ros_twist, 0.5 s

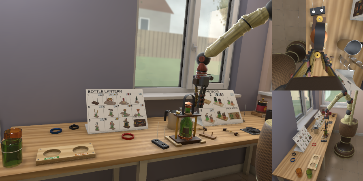R 418 342 233, 1 1 -100, 99 14 1, 22. Base. Camera -541 1095 486, 93 -33 -16, -33 -94 6

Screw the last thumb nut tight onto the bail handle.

twist: {linear: {x: -0.002, y: 0.001, z: -0.022}, angular: {x: 0.00, y: 0.00, z: 0.00}}
gripper: {position: 0.013}
cmd_vel: {linear: {x: 0.000, y: 0.000}, angular: {z: 0.000}}
